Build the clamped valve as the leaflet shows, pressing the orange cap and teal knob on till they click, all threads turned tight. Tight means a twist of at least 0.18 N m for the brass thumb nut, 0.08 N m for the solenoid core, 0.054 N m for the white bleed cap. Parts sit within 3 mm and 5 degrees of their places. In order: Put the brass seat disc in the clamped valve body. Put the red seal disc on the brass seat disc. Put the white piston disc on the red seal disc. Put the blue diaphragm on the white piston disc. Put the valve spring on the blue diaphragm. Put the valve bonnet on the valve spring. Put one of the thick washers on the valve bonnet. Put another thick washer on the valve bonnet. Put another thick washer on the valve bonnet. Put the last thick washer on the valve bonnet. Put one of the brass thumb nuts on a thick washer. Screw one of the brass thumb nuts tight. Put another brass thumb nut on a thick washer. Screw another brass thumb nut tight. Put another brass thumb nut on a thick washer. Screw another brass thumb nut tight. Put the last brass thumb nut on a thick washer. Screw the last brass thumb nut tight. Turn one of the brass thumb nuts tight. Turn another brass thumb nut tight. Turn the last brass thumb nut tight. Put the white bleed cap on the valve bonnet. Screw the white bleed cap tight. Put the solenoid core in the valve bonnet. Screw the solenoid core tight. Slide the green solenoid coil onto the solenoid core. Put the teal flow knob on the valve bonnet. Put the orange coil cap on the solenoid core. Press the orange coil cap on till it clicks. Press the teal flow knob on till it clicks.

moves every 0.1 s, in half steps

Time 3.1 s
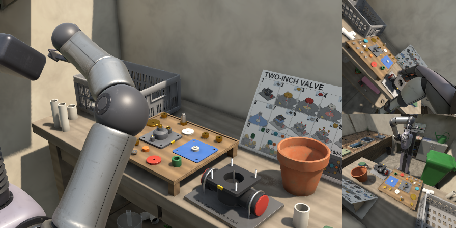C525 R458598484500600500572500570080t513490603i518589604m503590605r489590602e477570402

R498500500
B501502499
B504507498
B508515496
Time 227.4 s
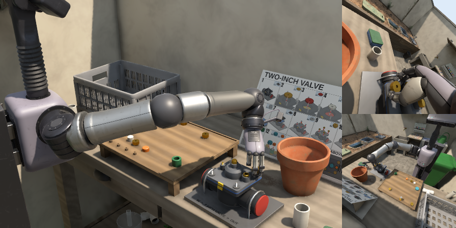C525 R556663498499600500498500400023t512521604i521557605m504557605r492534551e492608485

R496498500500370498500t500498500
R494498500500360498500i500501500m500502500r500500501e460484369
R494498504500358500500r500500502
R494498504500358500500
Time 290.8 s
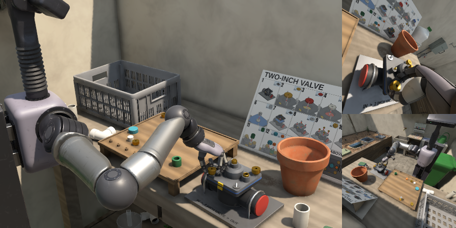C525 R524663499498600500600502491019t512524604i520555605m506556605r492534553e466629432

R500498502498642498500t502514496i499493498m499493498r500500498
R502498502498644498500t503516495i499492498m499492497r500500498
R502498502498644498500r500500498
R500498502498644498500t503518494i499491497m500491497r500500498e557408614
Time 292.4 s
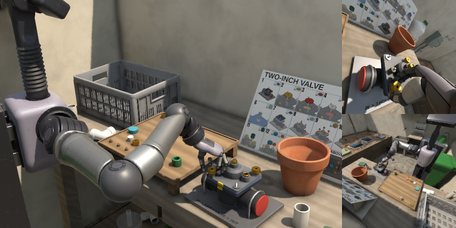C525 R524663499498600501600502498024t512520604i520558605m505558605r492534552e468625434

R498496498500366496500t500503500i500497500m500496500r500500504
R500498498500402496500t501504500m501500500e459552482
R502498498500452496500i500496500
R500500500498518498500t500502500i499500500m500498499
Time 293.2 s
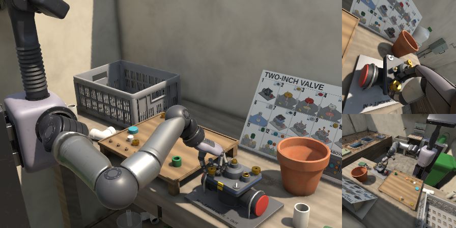C525 R524663499498600500600502492019t512524604i520555605m505556605r492534553e466629432

R500498502498644498500t501511497i499495499m500494499r500500498
R500498502498644498500t502513496i499494498m500493498r500500498
R500498502498644498500t502515495i499493498m500492497r500500498
R500500502498642498500t502517495i499492498m500492497r500500498e557410614
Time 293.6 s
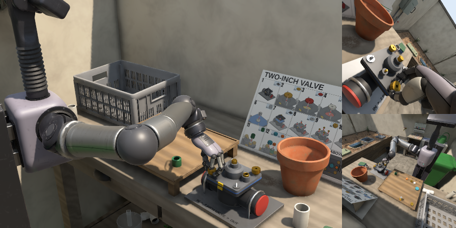C525 R524663499498600501573502432018t512524604i520555605m505555605r492534551e477610445

R500500502498636498500t502513497i499494499m500494498e541412613
R500498502498602498500t501504499i499498500m500498500r500500501e525428590
R500498502498556498500t500499500i500501500m500501500e507446556
R498498502500486498500t501498500i500503500m500502500
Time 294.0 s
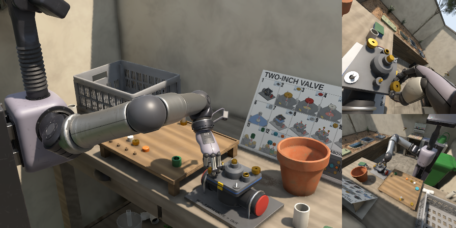C525 R524663499499600500521500402021t511523604i520556605m506557605r492534551e482598460

R498498500500424498500t501498500m500502500
R498498500502384500500
R496498500500364500500t500499500
R496498504500358500500e445614376
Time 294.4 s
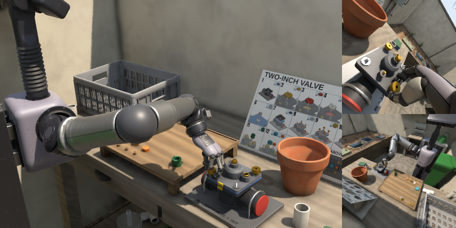C525 R524663498499600500571501429025t512520604i520558605m506558605r492534551e477600451

R496498506500356498500e439672376
R498498504500358498500
R500496500500360496500i500501500m500501500r500500501e425682421
R500496498500360496500
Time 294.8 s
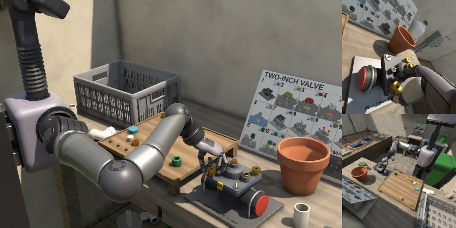C525 R524663499498600501600502498025t512520604i520558605m506558605r492534552e468625434

R498498496500366494500t500499500r500500502
R502498496500400494500
hold
Rr500500501
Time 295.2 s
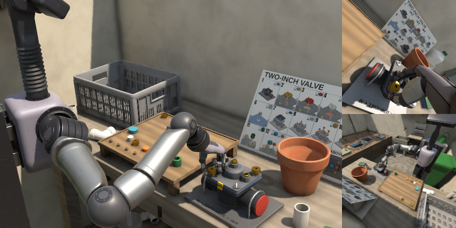C525 R524663499500600501588500547026t512520604i520559605m506559605r492534553e460639430

Rt501500500i500501500r500500502
R498500502
Rt501499500
Rt500503500i500496500m500496500
Rt500504500m500495500
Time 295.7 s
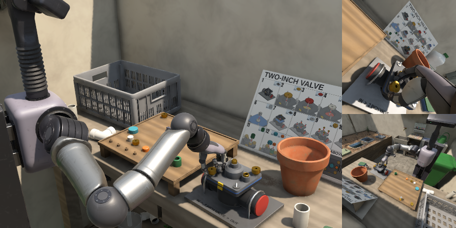C525 R524663499500600501587499549026t513520604i520559605m506559605r492534555e460640430

R498500502498510500500i500495500m500495500
R498500502498544502500t500499500i499500500m499500500
R498500504500582502500t501507498i499497499m499497498r500500499
R498500504500614502500t501514496i499494498m499493497r500500497
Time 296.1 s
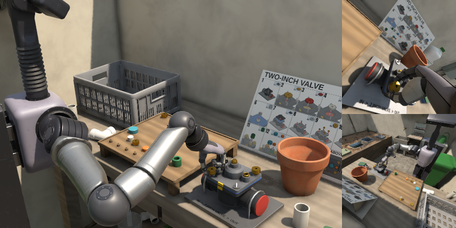C525 R524663499499600500594501533021t513522604i520556605m505556605r492534555e461637430

R500498504500630500500t502518494i499491497m500491496
R500498502500638498500t503516495
R500496502498642496500t503516495m500490496r500500498
R500496500498644496500i499492498r500500498
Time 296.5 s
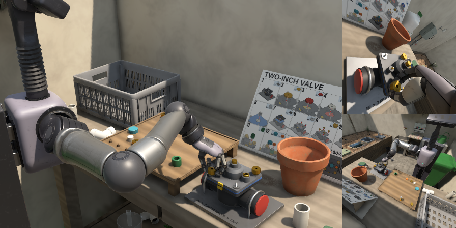C525 R524663499498600500593502464018t511524603i520555605m505555605r492534552e472618437

R500496502498644498500t504517495r500500498
R500498502498644498500r500500498e557414614
R500498502498636498500t504513497i498494499m500493498e543420613
R500496502498604498500t502505499i499498499m500498499r500500501e525436588
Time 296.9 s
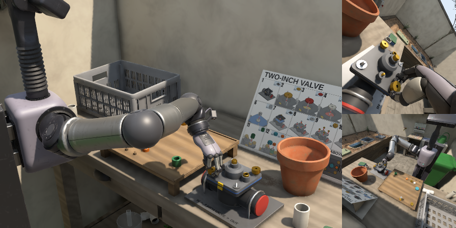C525 R524663499499600500543501410018t509524604i521554605m505555605r492534550e481602455

Rt501499500i500501500m500501500e511454557
R496496502500516498500t502498500i500503500m500502500e497468524
R496496502500482498500t502498500i500503500m500502500
R498498502500462498500
